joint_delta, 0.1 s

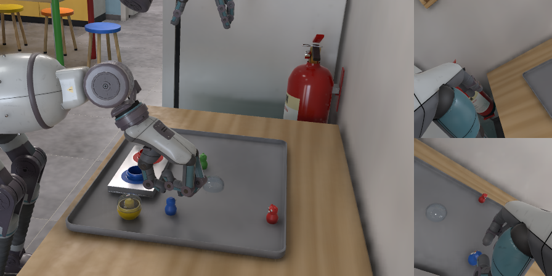R joints 19 47 2 100 34 -64 23, 639 -556 810, -1 0 -100, 97 -26 -1, 9, tips 24 37 133, 26 78 135, 9 54 93. L joints 71 21 -54 116 26 -107 60, 661 -34 1048, 0 0 -100, -100 0 0, 119, tips 21 14 152, 30 -130 154, 6 -130 154. Torso joints 510. Camera 719 -1364 1324, -2 90 -43, 100 4 5

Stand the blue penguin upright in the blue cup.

R499495497494495508499501t500500500i500501500m500500500
